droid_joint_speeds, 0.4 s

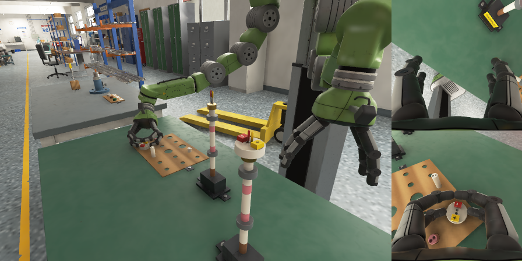R joints -1 32 21 31 81 -84 30, 693 16 23, 26 80 -54, 95 -31 0, 0, tips 18 -10 130, 18 3 130, -18 27 130, -18 -28 130. L joints 50 -19 96 44 122 152 -144, 376 509 156, 15 3 -99, 82 -56 10, 126, tips 18 74 147, 18 -74 147, -18 -74 147, -18 74 147. Torso joints 614. Base. Camera 718 784 404, -27 -87 -41, -95 31 -4

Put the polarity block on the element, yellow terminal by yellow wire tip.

[-0.12, -0.67, 0.42, 0.51, -0.49, 0.60, 0.51, 1.00, 0.000, 0.000, 0.000, 0.000, 0.000, 0.000, 0.000, 0.000, 0.000, 0.000, 0.000, 0.000, 0.00, 0.00, 0.00, 0.00, 0.00, 0.00, 0.00, 0.00, 0.000, 0.000, 0.000, 0.000, 0.000, 0.000, 0.000, 0.000, 0.000, 0.000, 0.000, 0.000, 0.000, 0.000, 0.000, 0.000]
